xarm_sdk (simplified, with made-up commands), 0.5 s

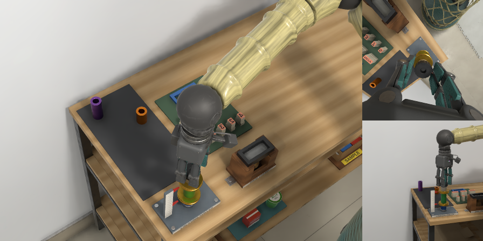R 531 199 173, 0 0 -100, -53 85 0, 46. Camera 101 615 1197, 44 -38 -82, -61 -79 4
arm.set_servo_cartesian([530.7, 199.2, 173.4, 180.0, -0.2, -147.9])
arm.set_gripper_position(352)

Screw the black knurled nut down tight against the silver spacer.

arm.set_servo_cartesian([530.7, 199.2, 174.5, 179.8, -0.2, -145.4])
arm.set_gripper_position(60)
